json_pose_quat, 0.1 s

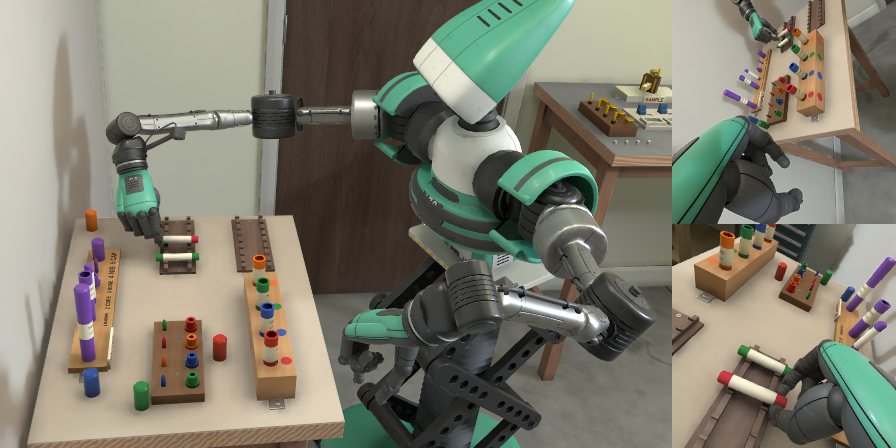R 603 -233 33, -25 8 -97, 32 95 0, 2, tips 15 34 123, 16 59 124, 6 43 67, -9 40 59, -21 40 54. L 526 422 187, 18 3 -98, -23 97 -1, 14, tips 15 -26 125, 15 -67 126, 6 -43 74, -10 -40 66, -22 -39 59. Base. Camera 956 1001 843, -45 -73 -51, -88 47 9
{"right": {"position": [0.603, -0.233, 0.033], "rotation": [0.129, -0.159, -0.979, -0.019], "gripper": 0.002, "thumb": [0.015, 0.034, 0.123], "index": [0.016, 0.059, 0.124], "middle": [0.006, 0.043, 0.067], "ring": [-0.009, 0.040, 0.059], "little": [-0.021, 0.040, 0.054]}, "left": {"position": [0.526, 0.422, 0.187], "rotation": [0.091, -0.114, 0.989, 0.005], "gripper": 0.014, "thumb": [0.015, -0.026, 0.125], "index": [0.015, -0.067, 0.126], "middle": [0.006, -0.043, 0.074], "ring": [-0.010, -0.040, 0.066], "little": [-0.022, -0.039, 0.059]}, "base": [0.000, 0.000, 0.000]}

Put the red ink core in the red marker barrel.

{"right": {"position": [0.602, -0.229, 0.057], "rotation": [0.102, -0.159, -0.982, -0.015], "gripper": 0.000, "thumb": [0.016, 0.041, 0.122], "index": [0.017, 0.052, 0.122], "middle": [0.006, 0.043, 0.065], "ring": [-0.009, 0.040, 0.058], "little": [-0.020, 0.040, 0.053]}, "left": {"thumb": [0.014, -0.026, 0.124], "middle": [0.006, -0.044, 0.075], "little": [-0.021, -0.039, 0.059]}}
